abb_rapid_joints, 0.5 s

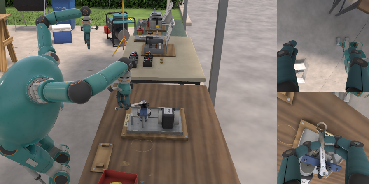R joints 130 91 -85 111 112 -92 -55, 461 -288 124, -3 4 -100, -22 97 4, 6, tips 0 -13 129, 12 10 130, -12 10 130. L joints 72 134 -33 99 -53 100 -85, 349 498 237, 0 0 -100, 0 -100 0, 126, tips 0 75 145, 12 -74 147, -12 -74 147. Torso joints 351. Base. Camera 240 -1543 829, 21 88 -44, 97 -23 0
T_ROB_R: MoveAbsJ [130.3,91.4,-85.5,111.4,112.1,-92.3,-54.5], vmax, fine, tool0;
T_ROB_R: g_MoveTo 5.9;
T_ROB_R: Set_thumb [0.0,-12.9,129.3];
T_ROB_R: Set_index [11.5,10.4,130.4];
T_ROB_R: Set_middle [-11.5,9.8,130.2];
T_ROB_L: MoveAbsJ [72.5,134.3,-32.9,99.3,-53.2,99.5,-84.8], vmax, fine, tool0;
T_ROB_L: g_MoveTo 126.1;
T_ROB_L: Set_thumb [0.0,75.1,145.4];
T_ROB_L: Set_index [11.5,-74.1,146.5];
T_ROB_L: Set_middle [-11.5,-74.1,146.5];
Set_torso [350.9];
Set_base [0.0,0.0,0.0];

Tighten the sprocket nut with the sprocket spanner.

T_ROB_R: MoveAbsJ [133.7,87.3,-87.7,113.6,113.7,-88.3,-28.0], vmax, fine, tool0;
T_ROB_R: g_MoveTo 0.0;
T_ROB_R: Set_thumb [0.0,-5.4,124.2];
T_ROB_R: Set_index [11.5,5.9,128.0];
T_ROB_R: Set_middle [-11.5,6.7,128.8];
T_ROB_L: MoveAbsJ [72.6,134.4,-33.0,99.2,-53.2,99.6,-85.0], vmax, fine, tool0;
